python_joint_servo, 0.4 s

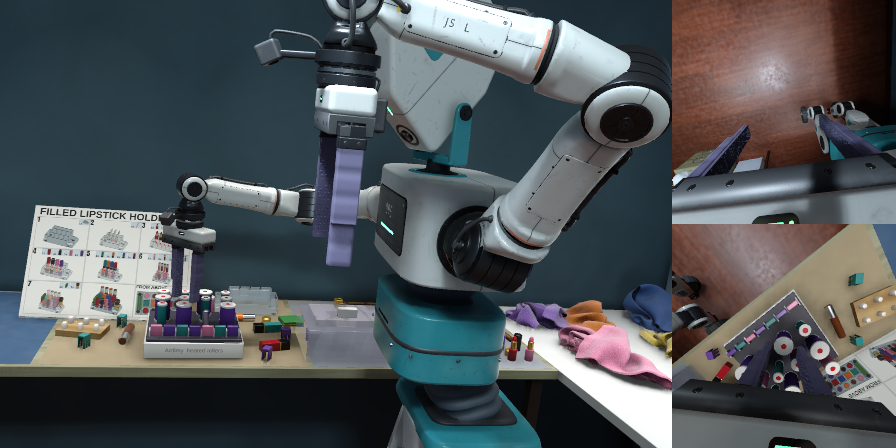R joints 65 56 -57 77 74 -98 -33, 517 -424 911, 0 0 -100, 76 -65 0, 47. L joints 13 136 9 100 140 -101 14, 306 398 1241, 0 0 -100, 0 -100 0, 128. Torso joints 377. Base. Camera 410 1096 1390, -15 -97 -18, -99 14 9
right.servo_j([1.142, 0.975, -1.003, 1.346, 1.288, -1.713, -0.580])
right.gripper.move(0.047)
left.servo_j([0.222, 2.374, 0.160, 1.743, 2.439, -1.770, 0.241])
left.gripper.move(0.128)
torso.move(0.377)
base.move(0.000, 0.000, 0.000)

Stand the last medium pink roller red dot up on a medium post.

right.servo_j([1.181, 1.069, -0.934, 1.269, 1.302, -1.782, -0.419])
right.gripper.move(0.054)
